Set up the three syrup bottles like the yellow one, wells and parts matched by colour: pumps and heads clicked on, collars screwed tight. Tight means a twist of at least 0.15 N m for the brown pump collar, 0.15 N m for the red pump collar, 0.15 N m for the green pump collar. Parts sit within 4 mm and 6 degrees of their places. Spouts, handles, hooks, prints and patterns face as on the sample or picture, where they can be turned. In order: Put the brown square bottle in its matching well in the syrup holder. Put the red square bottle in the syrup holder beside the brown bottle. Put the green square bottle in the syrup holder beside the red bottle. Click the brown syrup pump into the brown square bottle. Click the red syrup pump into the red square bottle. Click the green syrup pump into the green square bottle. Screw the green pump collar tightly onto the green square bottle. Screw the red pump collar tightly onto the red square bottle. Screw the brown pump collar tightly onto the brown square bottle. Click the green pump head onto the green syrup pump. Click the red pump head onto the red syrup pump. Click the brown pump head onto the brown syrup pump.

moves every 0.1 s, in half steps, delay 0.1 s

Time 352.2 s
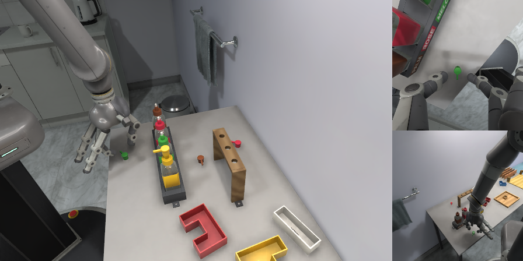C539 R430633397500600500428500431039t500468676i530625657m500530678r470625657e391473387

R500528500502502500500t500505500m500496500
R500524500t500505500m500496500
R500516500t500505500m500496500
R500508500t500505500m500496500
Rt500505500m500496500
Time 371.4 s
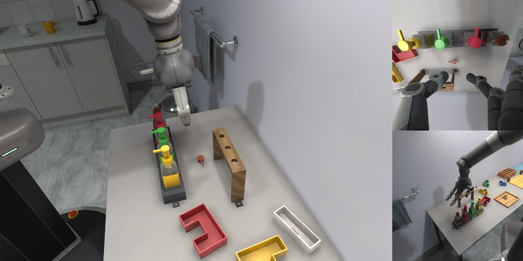C539 R487601391511599500498500600040t500467676i530621660m500530678r470625657e407475358

R523582495498566486500e529530562
R514584498496564487500i500505496
R508580501495556489500
R504572500495546489500i500503497
R502556500497530492500i500500499
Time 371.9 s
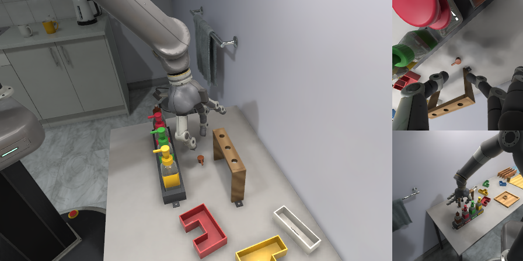C539 R492623389518598488555501584040t500467676i530625657m500530678r470625657e416486375

R500538502497516496500
R498518500498508498500
Ri500501500
Ri500500501
Ri500500501
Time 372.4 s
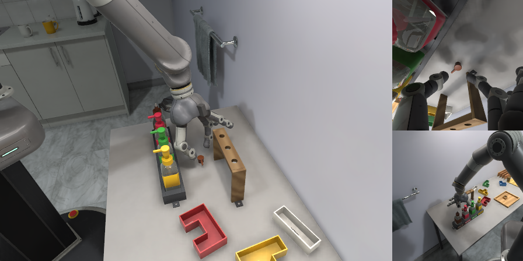C539 R492630389519597484565500576040t500467676i530626656m500530678r470624657e417489379

R500504500t500505500m500495500
R500514500500502500500
R500526500500506500500t500505500m500495500
R500532500t500505500m500495500
R500530500500502500500t500505500m500495500
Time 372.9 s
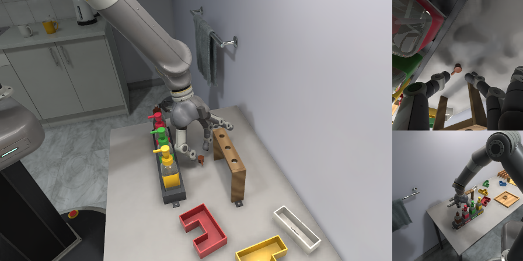C539 R492634389518597483566500575031t500472676i530623658m500526678r470624657e419492381

R500522500t500505500m500495500
R500516500t500505500m500495500
R500508500t500505500m500495500
Rt500505500m500495500
Rt500506498i500501499m500491497r500499501
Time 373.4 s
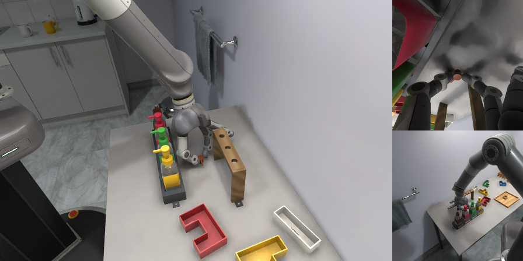C539 R492638389518597483567500574018t500478676i530623658m500519678r470624657e421494382

Rt500516493i500498502m500475488r500496503
Rt500525487i500494505m500461478r500493506
Rt500527486i500491507m500459476r500493506
Rt500527487i500491507m500458476r500492506
Ri500494504r500492506
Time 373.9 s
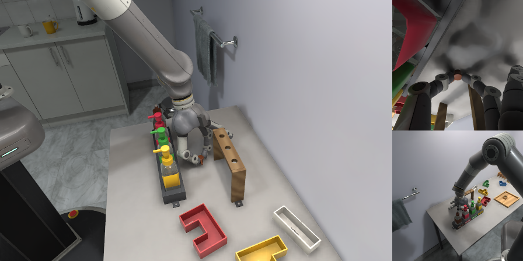C539 R492639389518597483567500574014t500481675i530614666m500518677r470618663e421494382

R500492500i500497502r500492506
R500468500r500492505
R500442500500502500500
R498416500500514500500
R496402503500528502500i500502498r500495503
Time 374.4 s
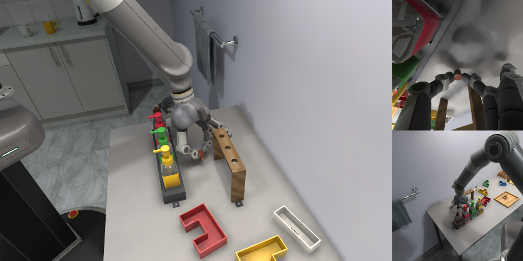C539 R492629389518597483568500573014t500481675i530606672m500518677r470606671e416488380

R486398514500546502500r500494503
R475402523500562500500
R464412532500572500500
R457422537500576502500t500526488r500496502
R451432540498576502500
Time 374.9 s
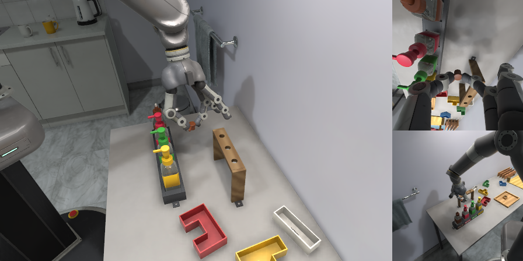C539 R487605394509597478594499535014t500481675i530602674m500518677r470599674e406480381

R446440546498576502500
R439444551500574502500
R435452552500572502500
R433462552500564502500
R437474551500554502500
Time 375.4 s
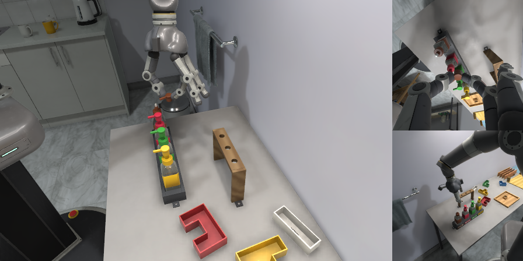C539 R469587408491597478591500459014t500481675i530602674m500518677r470596676e395475386

R455494535500536502500
R473510519500520502500
R489510509500510502500
hold
hold
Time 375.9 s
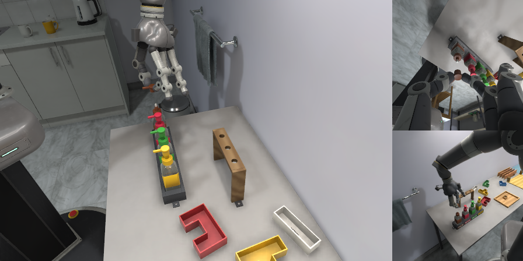C539 R460587415484597481578500438014t500481675i530602674m500518677r470596676e393475388

R500502500e497502508
R500514500500502500500
R498528502500504500500
R500538500500504500500
R500540500
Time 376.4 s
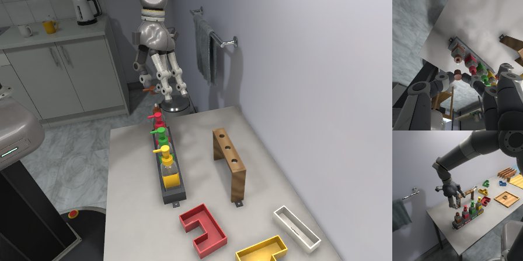C539 R460590415484597481577500437014t500481675i530602674m500518677r470596676e393476390

R500532500
R500524500
R498518500
R498514500
R500514500
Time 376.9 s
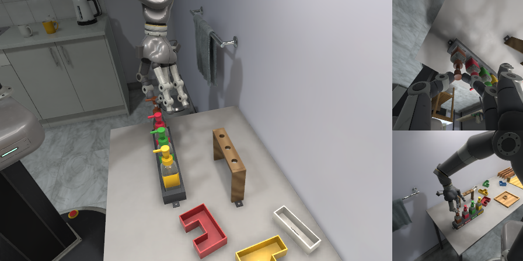C539 R460599415484597481577500436014t500481675i530602674m500518677r470596676e396479392

R500516500
R500518500
R498522500
R498526500
R500524502
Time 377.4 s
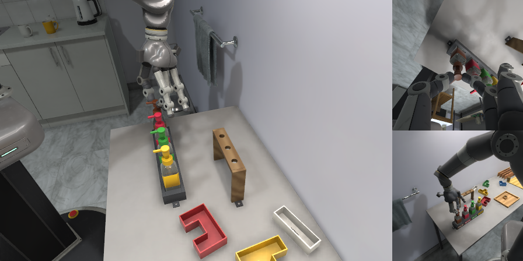C539 R460601415484597481577500436014t500481675i530602674m500518677r470596676e397480393

R500526502
R500524502
R500512502
R500500500
R500500500
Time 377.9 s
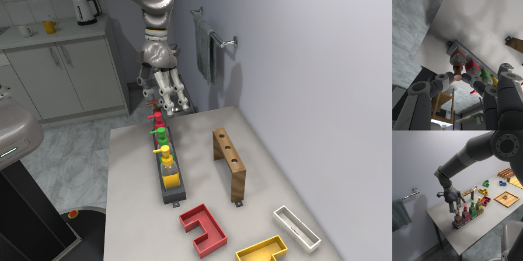C539 R460601415484597481577500436014t500481675i530602674m500518677r470596676e397480393

hold
hold
hold
R500500502t500514495i500503498m500478491
R498498502t500499500i500501500m500499500
Rt500499500m500501500
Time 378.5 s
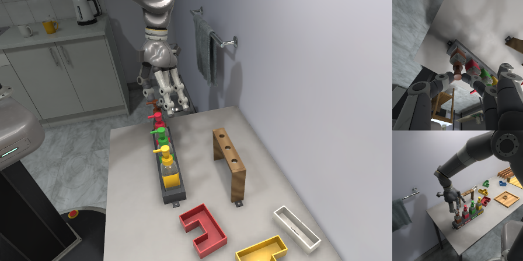C539 R460600416484597481577500436015t500480675i530601675m500518678r470596676e397479392

R500500500t500498500m500502500
Rt500497499m500503499
Rt500492500i500507496m500508500r500508496
Rt500486500i500513491m500514500r500517490
R500494498t500489501i500511492m500510501r500520487
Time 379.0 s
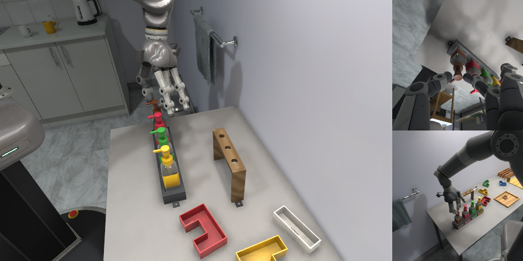C539 R460600416484597481577500436032t500472675i530608670m500527678r470604672e397480392

R500474498i500510492r500518487
R496454498i500511491r500513490
R482440496i500510492
R471436492500502500500i500507494r500504496
R465436490r500502498
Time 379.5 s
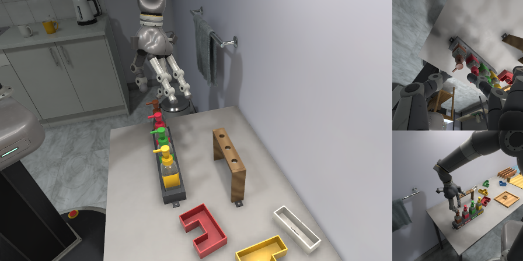C539 R457588415484597481576500436044t500465676i530623658m500532678r470623658e391474387

R467444490
R473460493i500501499
R480478496
R492490497
hold
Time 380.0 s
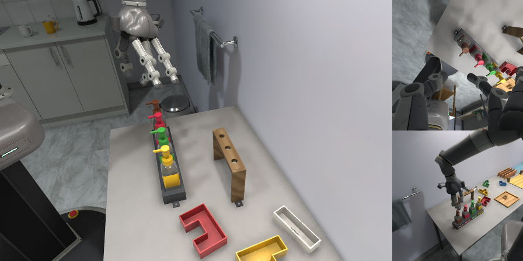C539 R451578413484597481576500435044t500465676i530624657m500532678r470624657e384468382

hold
hold
hold
hold
hold
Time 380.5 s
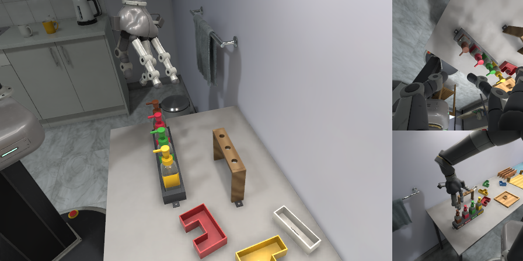C539 R451578413484597481576500435044t500465676i530624657m500532678r470624657e384469382

hold
hold
hold
hold
hold
